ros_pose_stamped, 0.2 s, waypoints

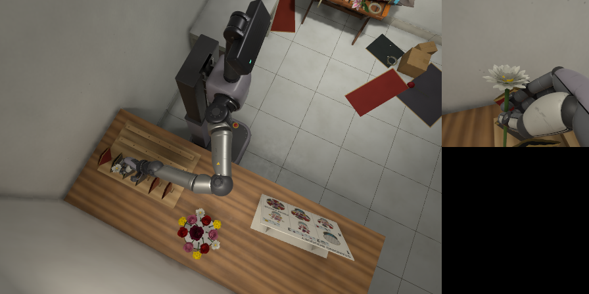R -235 -540 275, -44 -70 -57, -85 53 1, 0, tips 13 34 104, 18 47 105, 3 44 106, -11 40 102. Base. Camera 231 -488 1427, -9 21 -97, 90 44 1
pose: {position: {x: -0.2355, y: -0.5403, z: 0.2745}, orientation: {x: 0.434, y: -0.772, z: 0.222, w: 0.409}}
gripper: {position: 0.0000}
thumb: {thumb_x: 0.0127, thumb_y: 0.0344, thumb_z: 0.1042}
index: {index_x: 0.0179, index_y: 0.0469, index_z: 0.1052}
middle: {middle_x: 0.0033, middle_y: 0.0439, middle_z: 0.1056}
ring: {ring_x: -0.0106, ring_y: 0.0401, ring_z: 0.1022}
base: {forward: 0.0000, left: 0.0000, turn_left: 0.000}

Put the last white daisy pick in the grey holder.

pose: {position: {x: -0.2050, y: -0.5797, z: 0.2811}, orientation: {x: 0.508, y: -0.721, z: 0.286, w: 0.374}}
thumb: {thumb_x: 0.0134, thumb_y: 0.0395, thumb_z: 0.1025}
index: {index_x: 0.0173, index_y: 0.0436, index_z: 0.1037}
middle: {middle_x: 0.0032, middle_y: 0.0413, middle_z: 0.1045}
base: {forward: 0.0001, left: 0.0000, turn_left: 0.000}
